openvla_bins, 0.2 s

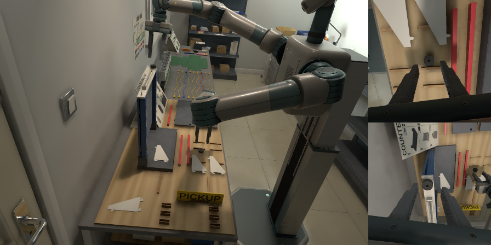R -148 -343 1261, -15 94 30, 96 21 -19, 51. L 97 99 1323, -7 85 52, -100 -4 -7, 48. Base. Camera 861, 7 -85 -53

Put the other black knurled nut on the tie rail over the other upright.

124 131 125 153 123 118 84 128 128 128 128 128 128 96 128 128 128
